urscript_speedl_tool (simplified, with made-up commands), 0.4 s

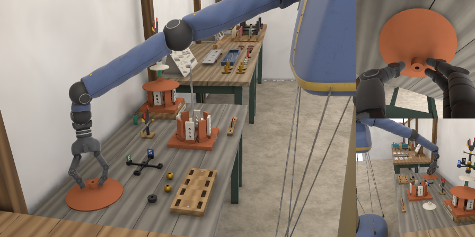R -384 727 1180, 8 94 -33, 97 0 25, 48, tips 0 -36 176, 15 34 178, -15 35 178. Base. Camera 784, -2 38 93, 100 6 0

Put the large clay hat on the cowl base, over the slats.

speedl(in_tool([0.000, 0.003, -0.002, 0.00, 0.00, 0.00]), a=5)
rq_move(176)
set_thumb([0.000, 0.003, 0.000])
set_index([0.000, 0.000, 0.000])
set_middle([0.000, -0.004, 0.000])
set_base([0.000, 0.000, 0.000])
